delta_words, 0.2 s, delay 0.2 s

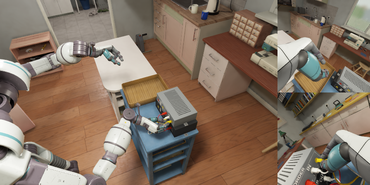R 107 985 679, 84 39 39, 41 4 -91, 0, tips 18 43 153, 25 67 155, 8 56 80. L -174 672 959, 69 68 -24, -33 0 -94, 9, tips 21 -38 153, 23 -79 155, 9 -55 93. Base. Camera 1113, -5 71 70, 100 7 0

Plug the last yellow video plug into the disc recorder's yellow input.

R right 13 away 5t505514496i502486495m500500500 L right 3 down 2 away 1 tipaway 0 open 1t500500500i500500500m500500500 B500500500
